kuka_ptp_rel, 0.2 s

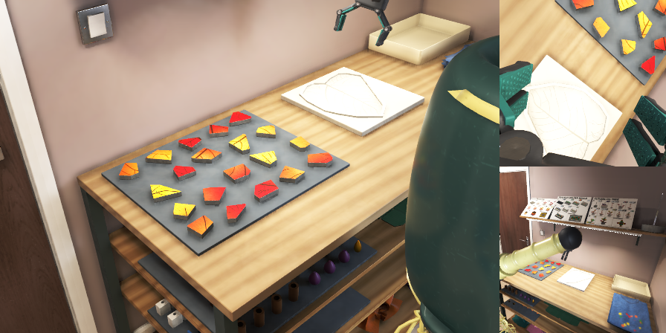R joints 160 59 19 112 -47 -62 93, 645 -383 277, 10 35 -93, 93 31 21, 112. Torso joints 596. Base. Camera -217 861 855, 60 -57 -56, -70 -71 -3

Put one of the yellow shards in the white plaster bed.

PTP_REL {A1 0.26, A2 -3.90, A3 2.68, A4 2.19, A5 3.17, A6 1.82, A7 6.18}
